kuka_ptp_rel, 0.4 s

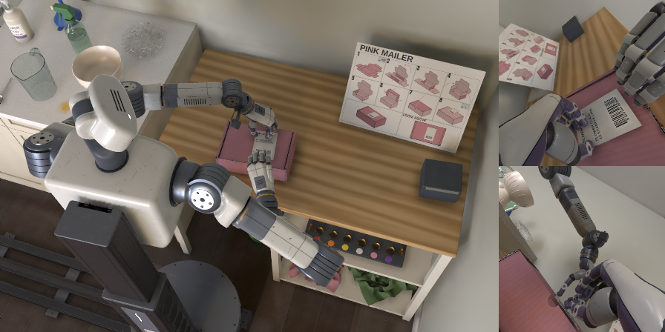R joints -27 62 -34 115 63 50 -47, 386 -247 915, 89 16 -44, 34 41 85, 16, tips 15 31 125, 21 63 126, 5 62 125, -13 63 121, -27 66 109. L joints 67 -9 -88 61 72 -52 -9, 502 -229 895, -1 9 -100, -21 97 9, 24, tips 15 -26 124, 21 -64 124, 4 -67 124, -13 -63 121, -28 -65 109. Torso joints 769. Base. Camera -503 -559 2399, 49 19 -85, 26 -96 -7

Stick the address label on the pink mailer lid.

R: PTP_REL {A1 -8.95, A2 5.06, A3 4.34, A4 3.86, A5 7.88, A6 8.76, A7 -5.36}
R: GRIP(16.4)
L: PTP_REL {A1 0.08, A2 0.03, A3 0.03, A4 0.11, A5 0.02, A6 -0.08, A7 0.08}
L: GRIP(8.1)
L: SET_thumb({thumb_x -0.7, thumb_y 3.5, thumb_z 1.4})
L: SET_index({index_x 0.1, index_y -1.3, index_z 1.0})
SET_torso({t1 -0.9})
